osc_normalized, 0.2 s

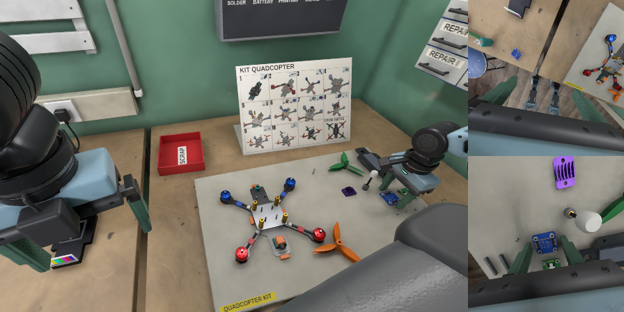R 326 -614 847, 0 0 -100, 98 -18 0, 56. L 360 68 1097, 0 0 -100, 0 -100 0, 110. Base. Head -25 43. Camera 163 -35 1370, 66 -31 -68, -42 -91 0

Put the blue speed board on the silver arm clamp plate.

[0.001, 0.003, -0.008, 0.000, 0.000, 0.000, -0.01, 0.000, 0.000, 0.000, 0.000, 0.000, 0.000, -1.00, 0.000, 0.000, 0.000, 0.000, 0.000]
